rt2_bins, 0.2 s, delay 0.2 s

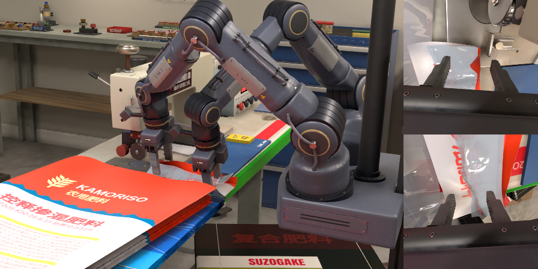R 335 137 25, 0 -37 -93, 0 -93 37, 49. L 500 97 38, 0 -27 -96, -1 -96 27, 64. Base. Camera -225 1556 586, 37 -89 -28, -92 -39 2

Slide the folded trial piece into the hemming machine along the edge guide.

0 128 128 128 128 128 128 140 128 125 128 134 127 128 107 128 128 128
